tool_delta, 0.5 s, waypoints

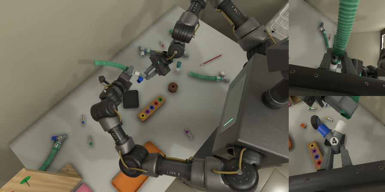R 4 893 520, -64 72 -25, -42 -6 90, 19. L -80 852 526, 34 34 87, 46 -87 16, 25. Base. Camera 1076, -1 91 41, 100 1 0

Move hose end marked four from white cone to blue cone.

R501495501494500524481 L498499494500510499475 B500500500
